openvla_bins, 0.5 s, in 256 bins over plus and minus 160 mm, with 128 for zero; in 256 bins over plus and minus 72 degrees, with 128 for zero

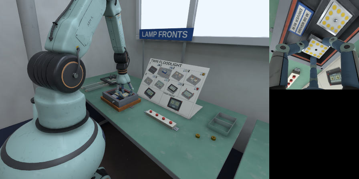R -71 32 872, 3 90 43, 73 -32 61, 45, tips 0 -24 146, 29 14 147, -32 16 147. Base. Camera 450, -1 -91 -41

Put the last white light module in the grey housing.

127 134 132 118 132 120 53 128 128 128 128 128 128 128 128 128 128 128 128
